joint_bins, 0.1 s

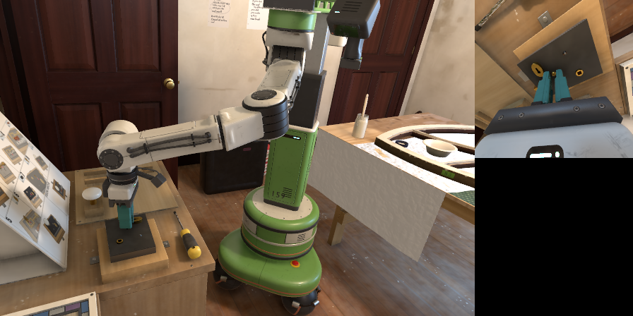R joints -14 82 102 73 -85 -76 4, 827 -243 70, 0 0 -100, 90 43 0, 12. Torso joints 458. Base. Camera 1368 221 592, -85 -29 -43, -36 93 8

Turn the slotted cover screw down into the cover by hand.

128 127 126 128 130 126 82 32 128 128 128 128
